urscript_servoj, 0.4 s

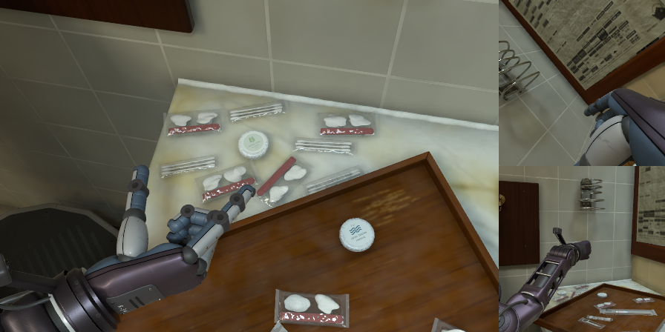R joints -35 37 46 135 -116 26 -104, 390 -338 251, 75 66 -8, 66 -74 12, 60, tips 13 -10 103, 13 88 104, 5 36 64, -9 33 58, -18 32 51. Torso joints 635. Camera 353 -554 688, 18 42 -89, 85 -53 -8
servoj([-0.6039, 0.6462, 0.8056, 2.3645, -2.0323, 0.4515, -1.8188])
rq_move(65)
set_thumb([0.013, -0.010, 0.103])
set_index([0.013, 0.088, 0.104])
set_middle([0.005, 0.036, 0.064])
set_ring([-0.009, 0.033, 0.058])
set_little([-0.018, 0.032, 0.051])
set_torso([0.635])

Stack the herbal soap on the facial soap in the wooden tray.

servoj([-0.4193, 0.6948, 0.6057, 2.4041, -2.3664, 0.7760, -1.6877])
rq_move(115)
set_thumb([0.013, 0.000, 0.105])
set_index([0.013, 0.077, 0.106])
set_middle([0.005, 0.036, 0.063])
set_ring([-0.009, 0.034, 0.056])
